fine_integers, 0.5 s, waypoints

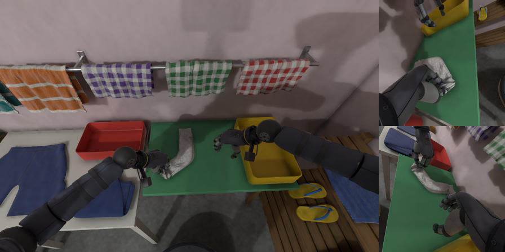R 497 -148 922, -1 0 -100, 54 84 0, 47, tips 15 16 125, 21 78 125, 4 78 125, -12 78 122, -28 81 109. L 447 117 852, -3 2 -100, -60 80 4, 0, tips 16 -46 121, 17 -59 126, 4 -55 125, -12 -51 122, -28 -53 109. Base. Head 0 50. Camera 127 0 1534, 64 0 -77, 0 -100 0
49711,-14847,92247,-8748,-30103,8,4747,1514,1565,12460,2101,7804,12518,392,7820,12496,-1232,7849,12168,-2773,8063,10944,44672,11663,85199,9979,-29609,-499,0,1572,-4615,12088,1734,-5882,12555,427,-5533,12452,-1228,-5114,12180,-2781,-5343,10931,0,0,0,-3,8743

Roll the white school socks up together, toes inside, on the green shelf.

49707,-14855,92231,-8746,-30100,2,4747,1500,1612,12458,2098,7822,12519,396,7894,12493,-1228,7941,12170,-2765,8046,10940,45201,10891,85921,9640,-28562,-4224,0,1904,-7058,10704,1959,-3748,11648,454,-4814,12081,-1229,-5106,12179,-2776,-5425,10931,-14,0,1,18,8741
